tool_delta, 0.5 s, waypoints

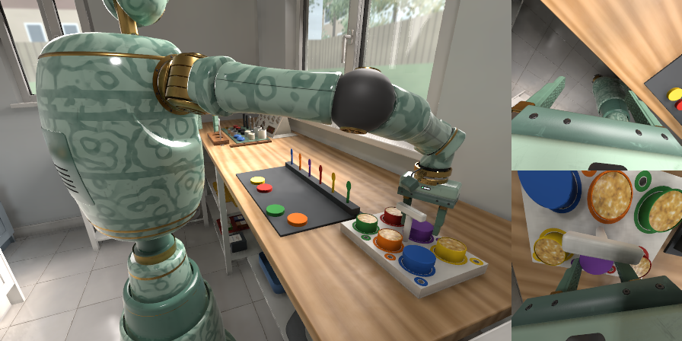R 386 362 530, 1 100 1, -70 0 72, 57. L -238 232 1193, 0 100 0, 75 0 -66, 110. Base. Camera 419, -2 36 93, 100 4 0

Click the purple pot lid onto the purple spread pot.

R500499499500500501515 L501501500500500500500
